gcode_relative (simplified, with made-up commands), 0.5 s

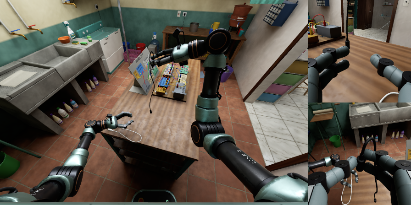R 584 0 509, 28 87 -41, 94 -34 -6, 7, tips 0 -11 145, 12 12 146, -12 12 146. L 553 158 120, 31 -95 -3, -95 -31 0, 31, tips 0 25 146, 12 -23 146, -12 -23 146. Base. Head 0 48. Camera 134 1 746, 67 0 -74, 0 -100 0

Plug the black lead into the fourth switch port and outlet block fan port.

T1 G91 G1 X0.0 Y0.0 Z0.0 A0.0 B0.0 C0.0 S0.0
T2 G91 G1 X0.0 Y0.0 Z0.0 A0.0 B0.0 C0.0 S31.3
